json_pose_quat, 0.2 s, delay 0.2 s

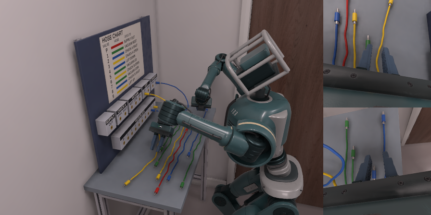R 334 -299 916, 15 -64 -75, -99 -15 -6, 25. L 468 123 892, 15 64 -75, 98 -19 4, 23. Base. Camera 69 1068 1618, 32 -84 -44, -94 -33 -5
{"right": {"position": [0.334, -0.299, 0.916], "rotation": [0.207, 0.704, -0.616, 0.286], "gripper": 0.025}, "left": {"position": [0.468, 0.123, 0.892], "rotation": [0.210, -0.718, -0.600, -0.283], "gripper": 0.023}, "base": [0.000, 0.000, 0.000]}

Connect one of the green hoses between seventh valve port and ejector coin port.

{"right": {"position": [0.323, -0.224, 0.874], "rotation": [0.256, 0.659, -0.656, 0.265]}, "left": {"position": [0.457, 0.153, 0.866], "rotation": [0.259, -0.664, -0.651, -0.263]}}
